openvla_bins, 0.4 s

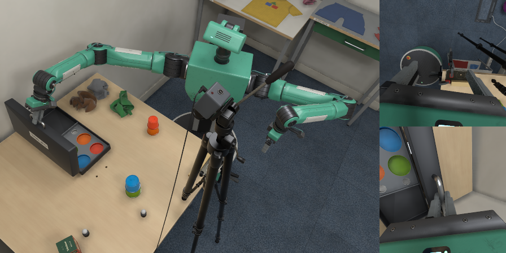R -698 -27 1331, -39 81 43, -44 25 -86, 10. L 385 75 1387, -11 57 81, -64 59 -50, 110. Base. Camera 1418, 11 -58 -81

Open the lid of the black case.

114 143 117 131 130 128 14 128 128 128 128 128 128 255 128 128 128
